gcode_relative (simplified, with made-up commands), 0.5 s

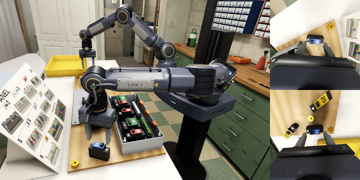R 470 -547 106, 0 1 -100, 98 -21 0, 60. L 653 189 107, -1 0 -100, 71 -70 -1, 60. Base. Camera 792 628 532, -47 -76 -45, -86 51 6

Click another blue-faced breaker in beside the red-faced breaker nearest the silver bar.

T2 G91 G1 X-1.2 Y0.6 Z-26.3 A0.1 B-0.7 C0.0 S60.2
